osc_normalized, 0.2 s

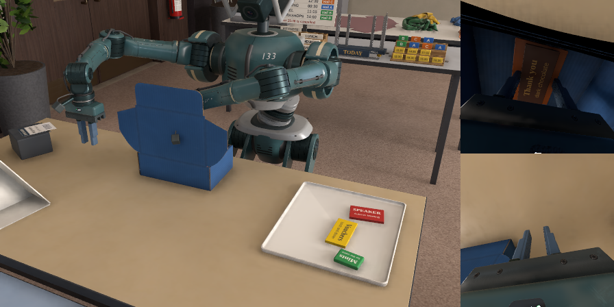R 510 -367 133, 0 -1 -100, 4 -100 1, 26. L 357 -124 25, 1 -1 -100, 3 -100 2, 64. Base. Camera 1442 574 709, -80 -40 -45, -44 90 -1

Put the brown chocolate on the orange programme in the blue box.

[0.000, 0.000, 0.000, 0.000, 0.000, 0.000, 0.53, 0.000, 0.000, 0.000, 0.000, 0.000, 0.000, -0.24, 0.000, 0.000, 0.000]
